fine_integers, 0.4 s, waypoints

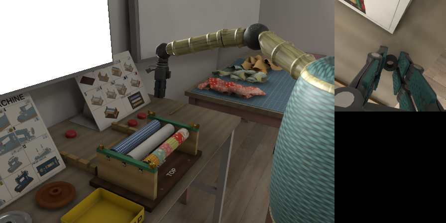R 946 -408 791, -2 10 -99, 35 -93 -10, 22. Base. Camera 19 851 1394, 52 -75 -41, -81 -59 4
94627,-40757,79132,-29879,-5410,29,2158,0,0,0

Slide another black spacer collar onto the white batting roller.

85858,-32093,81338,-25443,-3867,333,1681,6,3,2
